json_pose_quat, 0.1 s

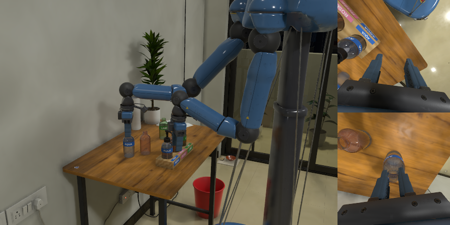R 634 -96 901, 1 0 -100, -5 100 0, 23. L 391 50 900, 4 -2 -100, -27 96 -3, 50. Base. Camera 411 1462 1500, 1 -95 -30, -100 -2 1
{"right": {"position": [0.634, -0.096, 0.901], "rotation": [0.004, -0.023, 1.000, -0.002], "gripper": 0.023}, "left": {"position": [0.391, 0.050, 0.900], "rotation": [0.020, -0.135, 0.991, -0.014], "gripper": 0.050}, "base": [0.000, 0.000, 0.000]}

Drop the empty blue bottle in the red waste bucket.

{"right": {"position": [0.632, -0.129, 0.929], "rotation": [0.030, 0.007, 1.000, -0.007], "gripper": 0.000}, "left": {"position": [0.390, 0.054, 0.901], "rotation": [0.020, -0.140, 0.990, -0.014]}}
